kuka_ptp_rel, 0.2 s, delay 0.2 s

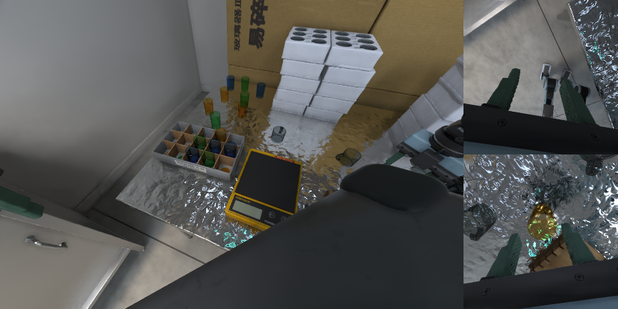R joints 132 129 -95 131 -93 95 -90, 202 -547 102, 2 0 -100, -100 -3 -2, 57. L joints 128 57 -75 122 104 -106 68, 419 257 221, -1 1 -100, 2 -100 -1, 57. Torso joints 342. Base. Head -26 52. Camera 203 -33 476, 56 -27 -79, -43 -90 0

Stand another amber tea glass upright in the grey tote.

; hold
